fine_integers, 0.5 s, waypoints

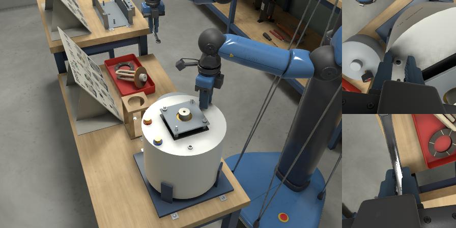R 309 -663 930, -1 0 -100, 95 -30 0, 13. L 433 -95 978, -1 0 -100, 83 56 -1, 23. Base. Camera 955 526 1691, -38 -61 -69, -85 52 1
30893,-66294,92972,-25276,-18616,79,1325,43289,-9546,97766,-14639,-27702,56,2327,0,0,0

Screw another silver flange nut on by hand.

30887,-66274,93010,-25276,-18615,76,10,43333,-9575,97593,-14545,-27836,65,27,2,4,0
